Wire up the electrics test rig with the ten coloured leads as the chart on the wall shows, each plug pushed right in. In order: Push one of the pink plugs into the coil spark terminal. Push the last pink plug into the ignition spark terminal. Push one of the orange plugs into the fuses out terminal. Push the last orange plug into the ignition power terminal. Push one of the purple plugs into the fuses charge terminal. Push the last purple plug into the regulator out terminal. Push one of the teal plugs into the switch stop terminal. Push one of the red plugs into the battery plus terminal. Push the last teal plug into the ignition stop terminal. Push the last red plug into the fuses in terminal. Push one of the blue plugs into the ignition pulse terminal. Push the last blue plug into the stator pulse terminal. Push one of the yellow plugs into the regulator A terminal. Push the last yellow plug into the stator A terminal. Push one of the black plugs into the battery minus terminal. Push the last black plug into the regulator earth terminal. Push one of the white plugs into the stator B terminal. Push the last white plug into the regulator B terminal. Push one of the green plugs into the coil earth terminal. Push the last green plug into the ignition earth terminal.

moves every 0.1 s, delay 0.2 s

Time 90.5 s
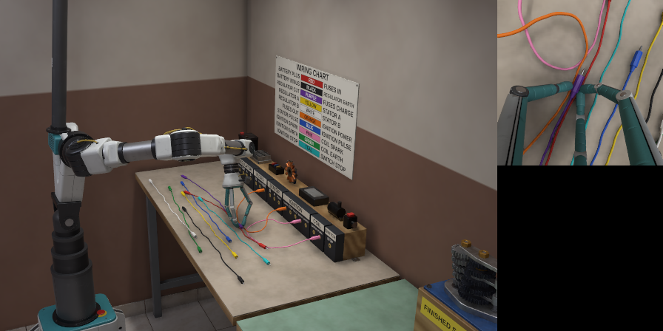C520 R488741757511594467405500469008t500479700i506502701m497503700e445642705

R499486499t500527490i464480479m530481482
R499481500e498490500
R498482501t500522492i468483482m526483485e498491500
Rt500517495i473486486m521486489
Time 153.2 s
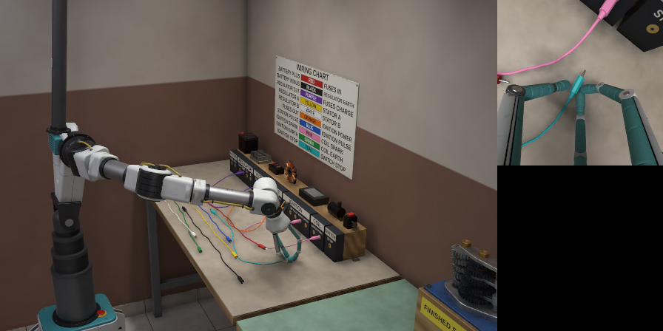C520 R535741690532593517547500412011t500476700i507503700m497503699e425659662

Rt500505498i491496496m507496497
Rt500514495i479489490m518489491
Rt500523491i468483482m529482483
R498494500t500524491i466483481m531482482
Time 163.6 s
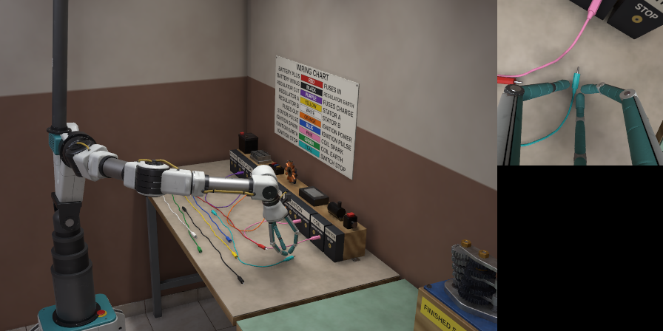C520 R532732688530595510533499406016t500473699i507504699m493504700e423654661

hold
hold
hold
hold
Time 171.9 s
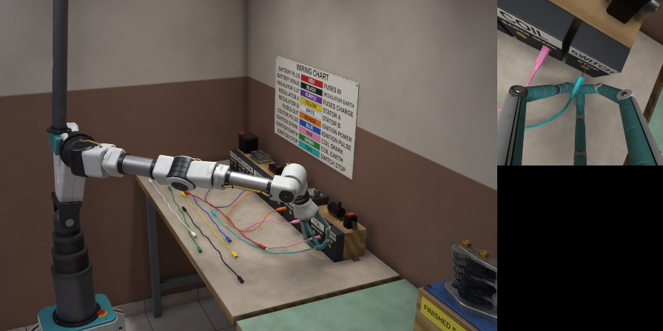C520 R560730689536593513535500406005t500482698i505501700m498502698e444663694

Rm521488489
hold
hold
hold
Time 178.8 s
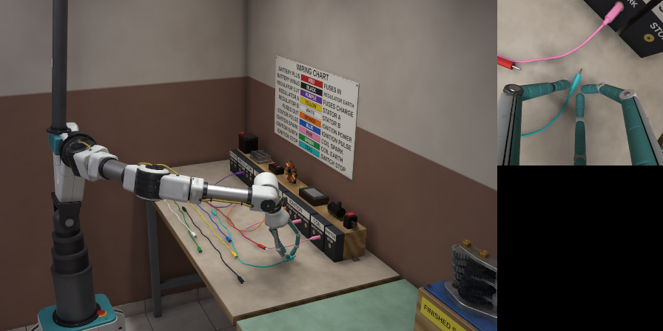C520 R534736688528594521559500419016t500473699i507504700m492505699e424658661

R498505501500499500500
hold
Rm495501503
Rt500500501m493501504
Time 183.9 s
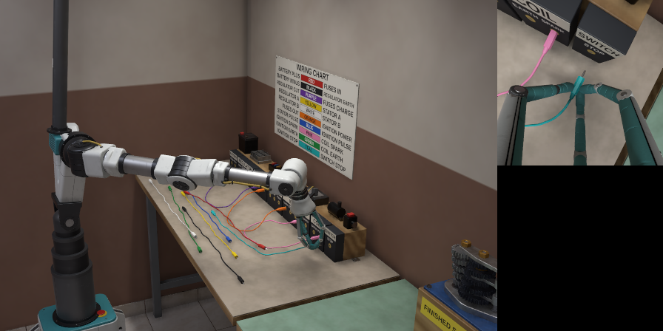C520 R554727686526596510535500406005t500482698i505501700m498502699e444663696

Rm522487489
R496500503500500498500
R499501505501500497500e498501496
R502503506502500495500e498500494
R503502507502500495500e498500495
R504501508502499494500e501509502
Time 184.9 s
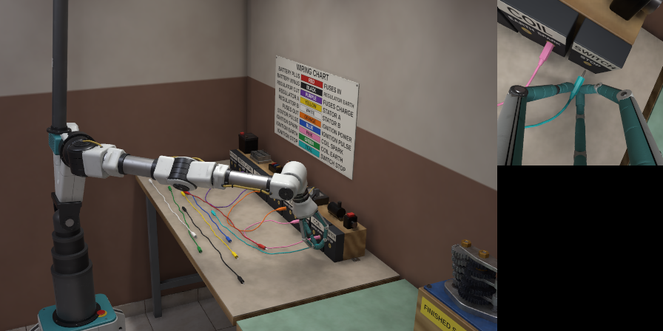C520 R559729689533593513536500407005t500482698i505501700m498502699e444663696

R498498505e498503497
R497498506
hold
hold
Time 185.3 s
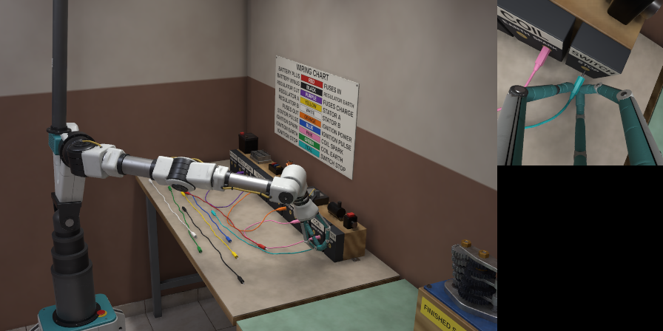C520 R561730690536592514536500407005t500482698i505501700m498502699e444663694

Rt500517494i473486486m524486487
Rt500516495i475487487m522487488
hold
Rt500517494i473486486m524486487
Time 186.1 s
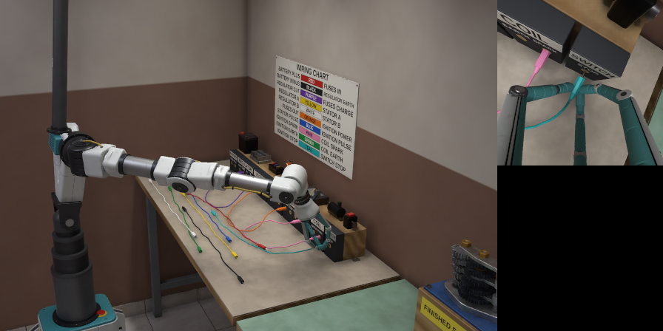C520 R561730690537592514536500407004t500482698i505502700m497502699e444665695

Rt500516495i475487487
Rm522487489
hold
hold
hold
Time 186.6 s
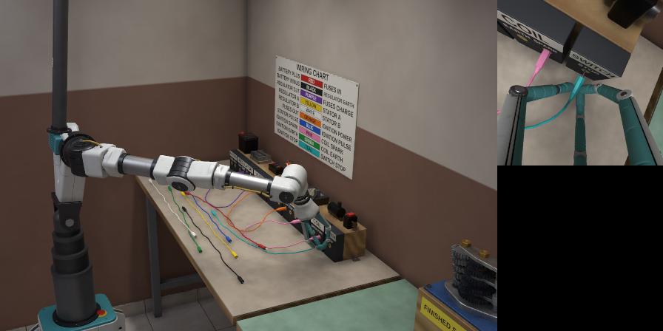C520 R561730690536592514536500407005t500482698i505501700m498502699e444663694

R492498502499500500500t500518494i472485485m524486487
Rt500519494i471484484m526485486
R492497502500499500500i470484484
R493497502t500520494
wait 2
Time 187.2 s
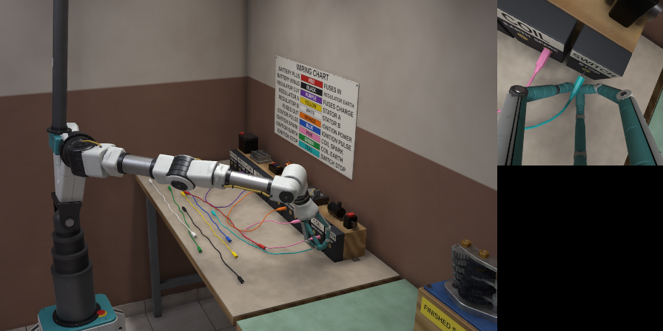C520 R561730690536592514536500407004t500482698i505501700m498502699e443662694

Rm526484485
hold
Rt500520493
R491499501499501500500
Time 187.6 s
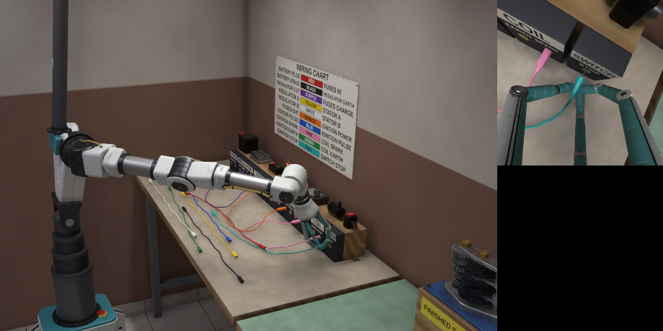C520 R561730691536592515537500407004t500482698i505501700m498502699e444664695

R484502499499501502500e492487483
R478498501e486478470
R473495503e483480464
R466493505499499501500e478480457
R458494505498499503500e475487457
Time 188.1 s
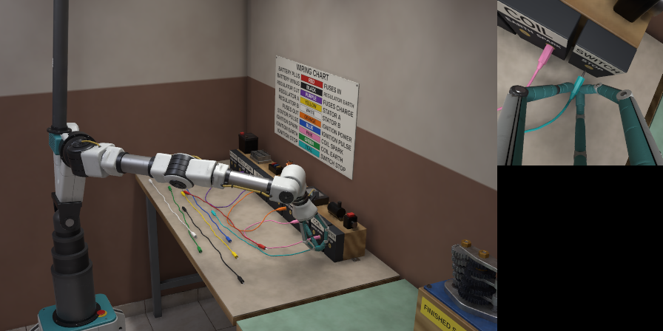C520 R558731690535593513536500407004t500482698i505501700m498502699e442658689

R452498505498499504500e473494457
R453502504498500504500e475503462
R463510503e483509473
R475518502499500502500e490513485
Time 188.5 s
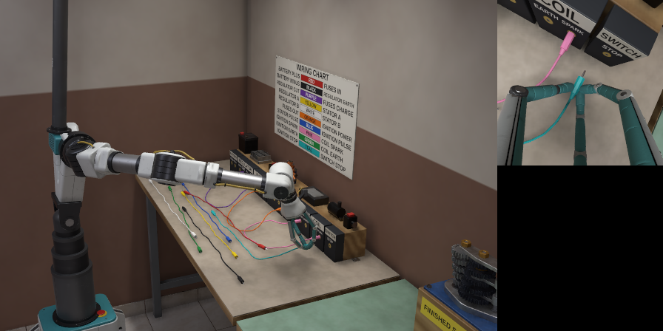C520 R547730691533594512537500407004t500482698i505501700m498502699e433651674

R485523501
R492524501
R496516501
hold
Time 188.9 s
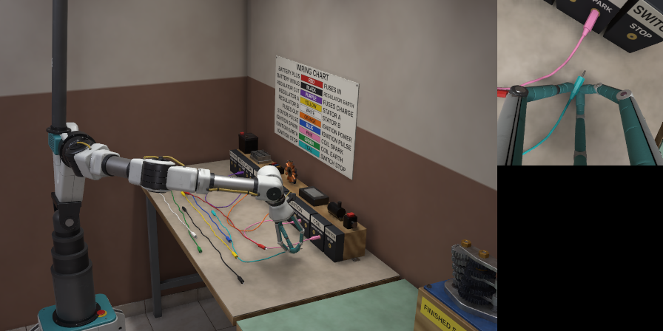C520 R537735692531595511536499407004t500482698i505501700m498502699e427654666

hold
R498499501
hold
hold
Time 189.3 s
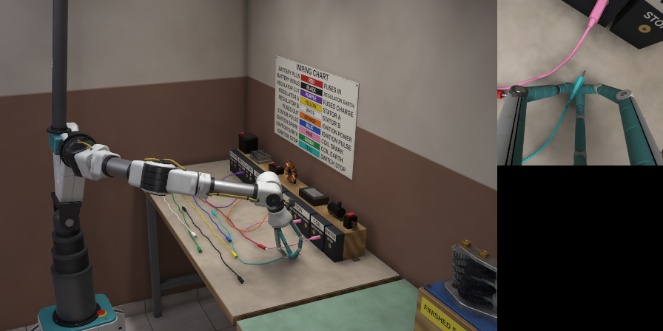C520 R537739692530595511537499407004t500482698i505501700m498502699e427655666

Rt500489500i503503500m495503501
hold
Rt500490500m495503501
hold
Rt500501501
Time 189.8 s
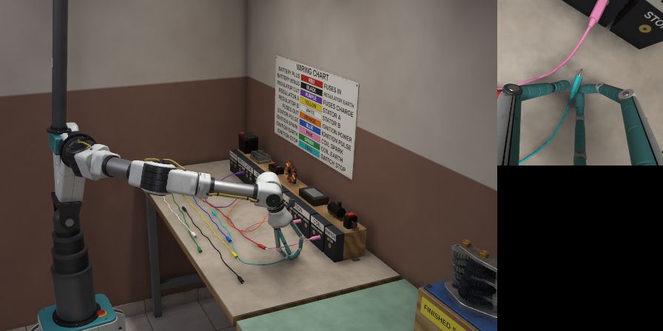C520 R537740692530595511537499407015t500472698i507503700m494504699e427655666

Rt500503501
hold
hold
hold
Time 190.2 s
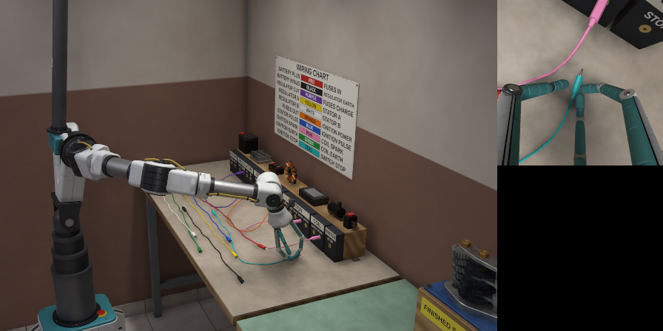C520 R537740692530595511537499407017t500473699i508504700m493504700e427655666

hold
hold
hold
hold
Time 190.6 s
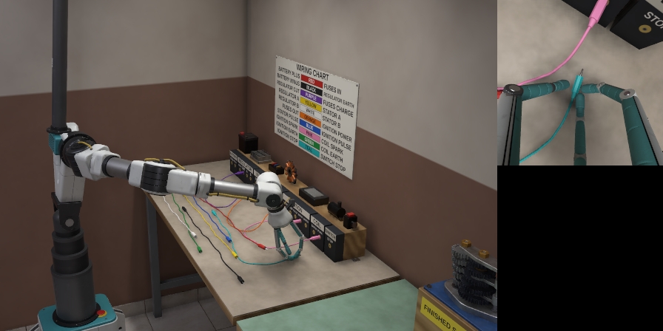C520 R537740692530595511537499407016t500473699i508504700m493504700e427655666

R497498500
R496498499 B502500500
R495498497 B504501500
R494498496 B506502500
R492498494 B507503500
R489497493 B509503500
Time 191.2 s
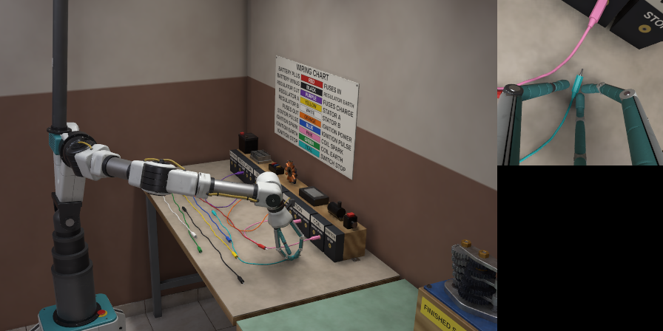C520 R537740692530595511537499407016t500473699i508504700m493504700e428655665

R487498491 B511503500
R486498489 B513504500
R486498487 B514504500
R485498487 B514505500
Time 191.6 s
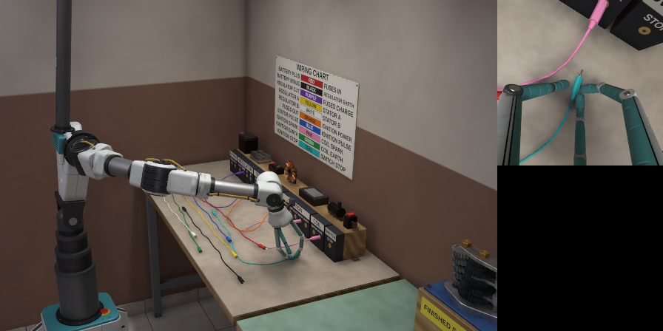C520 R537739692530595511537499407016t500473699i508504700m493504700e428656665

R484498486 B515505501
R483499486 B515505501
R483498486 B516505500
R482498485 B516505500
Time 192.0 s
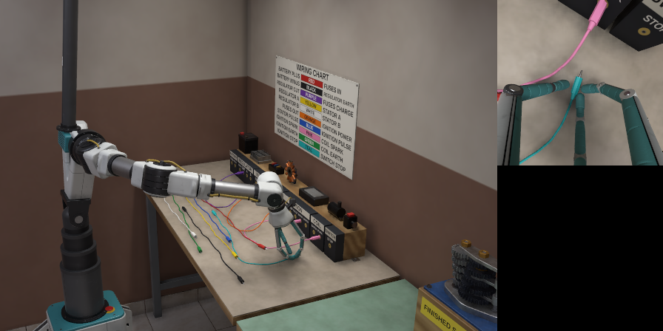C520 R538739692530595511537499407017t500473699i508504700m493504700e428657666

R483498485 B516505500
R483498486 B515504500
R484498486 B514504500
R485498487 B513504500
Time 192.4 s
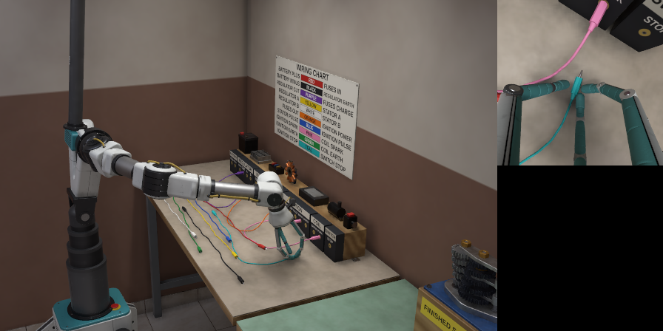C520 R538739693530595511537499407017t500473699i508504700m493504700e428658666

R486499488 B512504500
R487498490 B511504500
R489498492 B509503500
R490498493 B507502500
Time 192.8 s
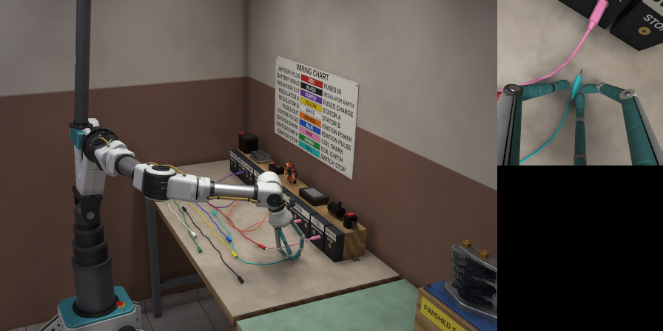C520 R537739692530595511537499407017t500473699i508504700m493504700e427660666

R492498495 B505501501
R494499496 B503501500
hold
hold
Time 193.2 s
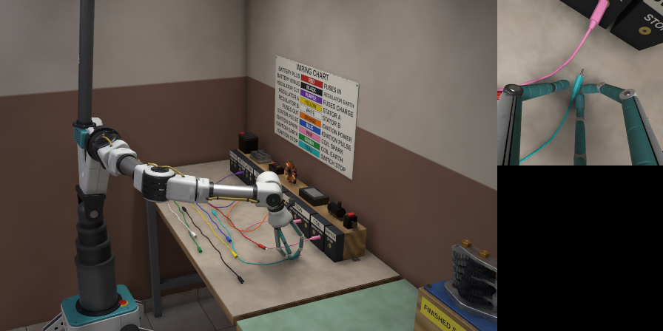C520 R537739692530595511537499407017t500473699i508504700m493504700e427661666

hold
R498498500
hold
hold
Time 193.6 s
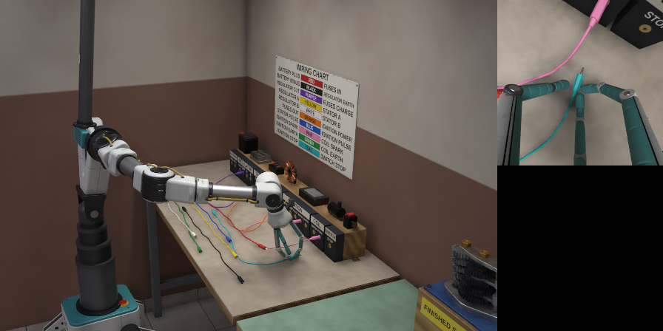C520 R537739692530595511537499407017t500473699i508504700m493504700e426661666

R498498501
R499499501500499499500
R500500501500496499500
R500502500501494498500
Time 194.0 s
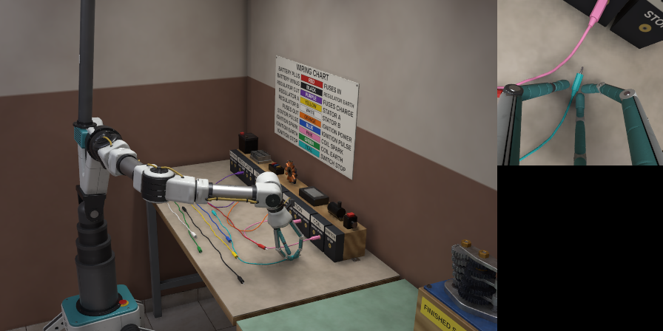C520 R537739692530595511537499407017t500473699i508504700m493504700e426661666

R501503500501492498500
R501504500502491498500
R501503500501491498500
R500503500501492498500
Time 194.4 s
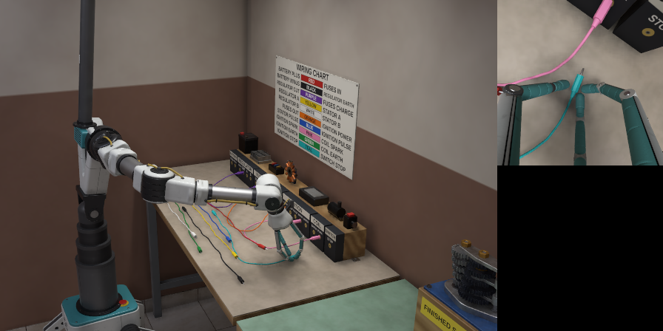C520 R537741692531594514543499410017t500473699i508504700m493504700e426662666

hold
Rm496502502
Rm493503503
Rt500500501m491504504
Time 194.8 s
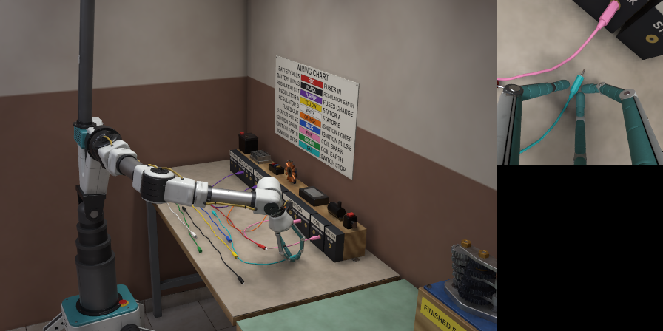C520 R538741692532593517550499413015t500473699i508504700m495503698e426662666

Rm490505505
Rt500501500i497499499m500500501
Rt500506500i494497500m503498501
Ri495497500
Rt500505500m502498501
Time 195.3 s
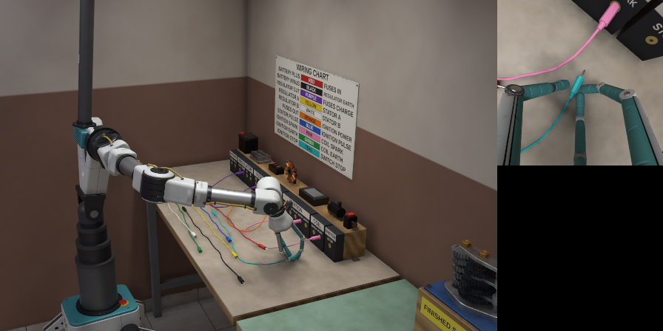C520 R538741692532593518550499414013t500474700i507504700m495503699e426662666

Rt500506500
Rt500505498i491496496m505497498
Rt500514495i479489490m517490492
Rt500523491i468483482m528484484
R499499501t500525491i465481480m531482482
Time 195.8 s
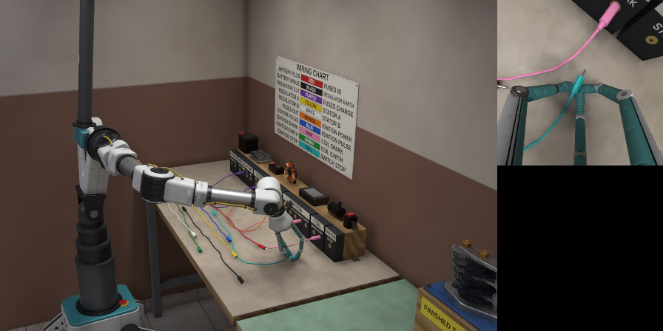C520 R538741692532593518550500414007t500480700i506502701m497502700e426662666

R498490501t500524491
R498478500
R499465501t500521492i468483482m527484484
R500457500t500515495i475487487m521487489
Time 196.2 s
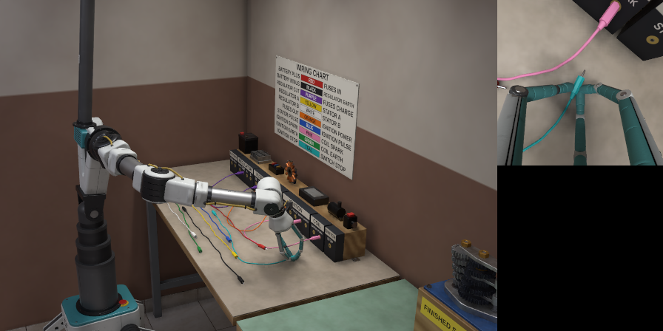C520 R538741692531593518550500414004t500482698i505501700m498502699e426662666

R512459496500504500500
R528465491500509501500
R542480490500512501500t500516495
R550495492500513500500
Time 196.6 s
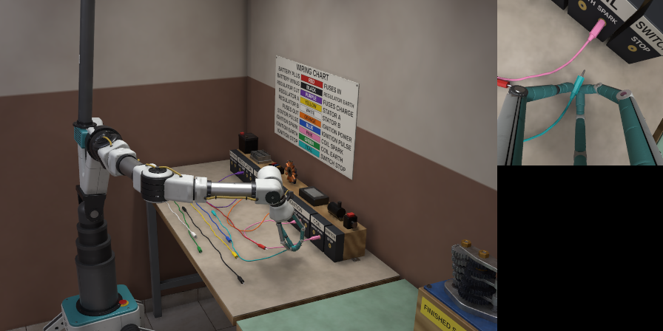C520 R539730691532593518549499413005t500482698i505501700m498502699e426661666

R544508497
R534514502499506499500t500519494i471485485m525485487
R519512504t500521493i468483482m528484484
R508506504t500516495i475487487m522487489
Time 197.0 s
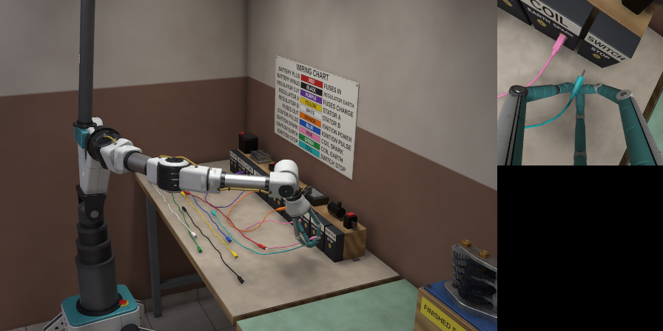C520 R554727688533593514538501408005t500482698i505501700m498502699e439656677

R501501502
hold
hold
hold
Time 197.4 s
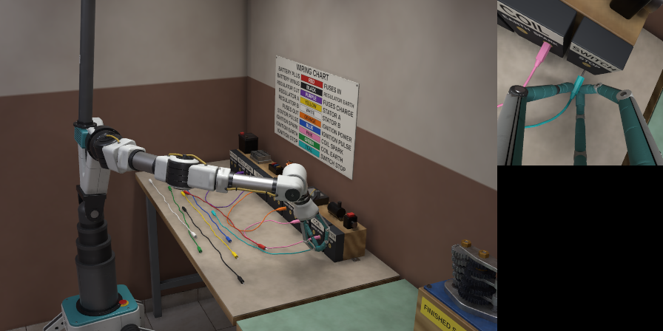C520 R559730689533593513536500407005t500482698i505501700m498502699e444657682

hold
hold
R497497501
R496497501
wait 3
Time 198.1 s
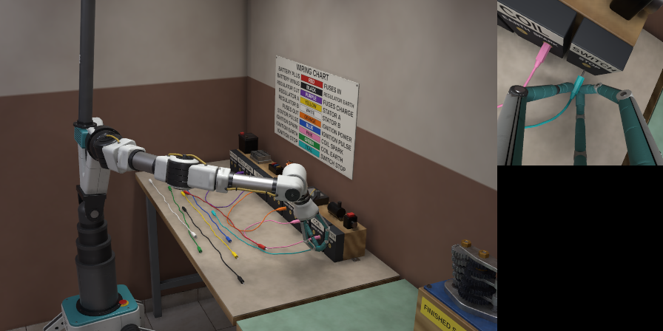C520 R559730689534593512536499407005t500482698i505501700m498502699e444657682

hold
R501498503501501500500t500518494i472485485m524486487
R504499504t500519494i471484484m526485486
R507499507i470484484
R508499507500501500500t500520494
